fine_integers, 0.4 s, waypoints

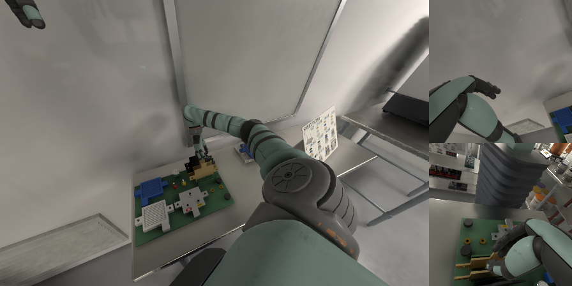R 422 -384 185, -19 -35 -92, -54 82 -20, 14, tips 13 26 104, 18 52 106, 3 53 105. L 424 -76 688, 0 0 -100, -100 0 0, 81, tips 13 10 103, 18 -89 104, 3 -90 105. Base. Head -46 41. Camera 53 -63 691, 52 -54 -66, -72 -70 0
42174,-38371,18511,7569,-27242,4198,1396,1259,2590,10438,1756,5220,10556,339,5272,10519,42377,-7585,68817,22218,-22192,-46,8060,1273,1031,10332,1781,-8901,10427,342,-8950,10525,0,0,0,-7983,7210

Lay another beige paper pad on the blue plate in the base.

43348,-31908,15893,14070,-24248,4544,1512,1248,2527,10468,1754,5294,10575,340,5333,10523,42339,-7594,68835,22213,-22193,-36,8060,1273,1031,10332,1781,-8901,10427,342,-8950,10525,4,-9,-1,-7980,7214
